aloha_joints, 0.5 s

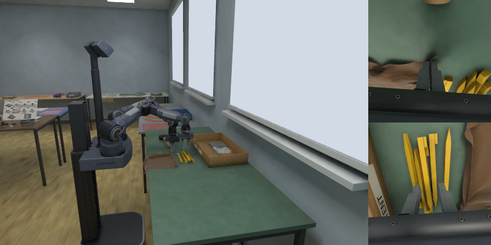R joints -50 90 -84 71 -111 -78 69, 571 -48 92, 0 1 -100, -100 -6 0, 30. L joints 26 67 44 92 -56 51 -46, 485 77 21, -9 -34 -94, 99 1 -10, 2. Torso joints 595. Base. Camera 260 -1587 688, 19 95 -25, 98 -19 0
[0.456, 1.166, 0.772, 1.612, -0.973, 0.898, -0.802, 0.02, -0.871, 1.573, -1.464, 1.236, -1.929, -1.353, 1.201, 0.27, 0.595, 0.000, 0.000, 0.000]

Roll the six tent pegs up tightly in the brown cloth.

[0.456, 1.167, 0.772, 1.611, -0.973, 0.899, -0.803, 0.00, -0.829, 1.635, -1.421, 1.191, -1.899, -1.290, 1.182, 0.18, 0.595, 0.000, 0.000, 0.000]
